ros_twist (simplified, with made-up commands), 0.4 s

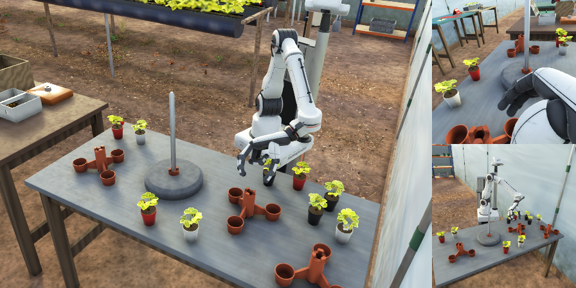R 538 318 157, 59 23 -77, 36 -93 1, 70, tips 21 21 176, 34 112 178, 9 112 178, -14 57 94, -30 56 84. Base. Camera 1424 971 967, -61 -59 -53, -72 70 4

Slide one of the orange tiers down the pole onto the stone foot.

twist: {linear: {x: 0.037, y: 0.023, z: -0.061}, angular: {x: 0.00, y: 0.00, z: 0.00}}
gripper: {position: 0.070}
thumb: {thumb_x: 0.000, thumb_y: 0.000, thumb_z: 0.000}
index: {index_x: 0.000, index_y: 0.000, index_z: 0.000}
middle: {middle_x: 0.000, middle_y: 0.000, middle_z: 0.000}
ring: {ring_x: 0.000, ring_y: 0.000, ring_z: 0.000}
little: {little_x: 0.000, little_y: 0.000, little_z: 0.000}
cmd_vel: {linear: {x: 0.000, y: 0.000}, angular: {z: 0.000}}
